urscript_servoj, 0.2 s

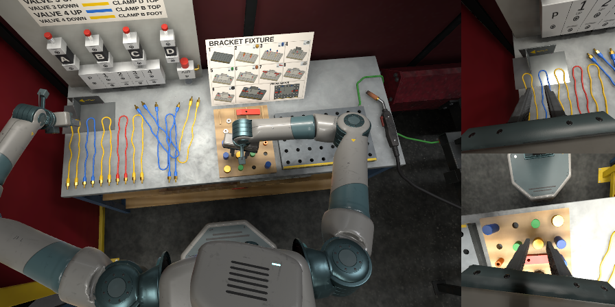R joints 69 27 -96 110 -113 82 -79, 498 -73 26, 0 0 -100, 26 97 0, 44. L joints 81 69 -98 83 -97 56 17, 657 581 107, 31 0 -95, 1 -100 0, 34. Torso joints 790. Base. Camera 146 15 1199, 29 -4 -96, -9 -100 2
servoj([1.2020, 0.4688, -1.6724, 1.9193, -1.9756, 1.4365, -1.3874]) # right
rq_move(167) # right
servoj([1.4057, 1.1997, -1.7040, 1.4434, -1.6932, 0.9733, 0.3012]) # left
rq_move(187) # left
set_torso([0.790])
set_base([0.000, 0.000, 0.0000])

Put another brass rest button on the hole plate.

servoj([1.1887, 0.4666, -1.6799, 1.9082, -1.9923, 1.4248, -1.3903]) # right
set_base([0.000, 0.000, 0.0003])
